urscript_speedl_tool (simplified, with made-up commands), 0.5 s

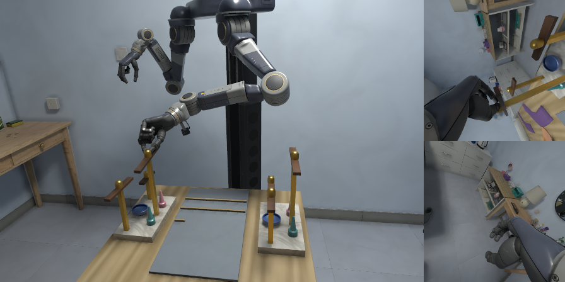R -419 211 1530, 0 100 0, -84 0 -54, 30, tips 15 24 125, 24 70 126, 7 69 125, -10 40 66, -21 39 59. L -219 347 898, -9 44 -90, 100 0 -10, 0, tips 15 -41 123, 16 -57 125, 6 -43 72, -10 -40 64, -21 -39 58. Base. Camera 605, -2 34 94, 100 5 0

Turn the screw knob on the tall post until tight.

right: speedl(in_tool([-0.001, 0.000, 0.000, 0.00, 0.00, 0.00]), a=5)
right: rq_move(174)
right: set_thumb([0.000, 0.000, 0.000])
right: set_index([0.000, 0.000, 0.000])
right: set_middle([0.000, 0.000, 0.000])
right: set_ring([0.000, 0.000, 0.000])
right: set_little([0.000, 0.000, 0.000])
left: speedl(in_tool([0.000, -0.001, -0.002, 0.00, 0.00, 0.00]), a=5)
left: rq_move(255)
left: set_thumb([0.002, -0.019, -0.007])
left: set_index([0.005, 0.022, -0.009])
left: set_middle([0.000, 0.000, -0.002])
left: set_ring([0.000, 0.000, -0.002])
left: set_little([-0.001, 0.000, -0.002])
set_base([0.000, 0.000, 0.000])
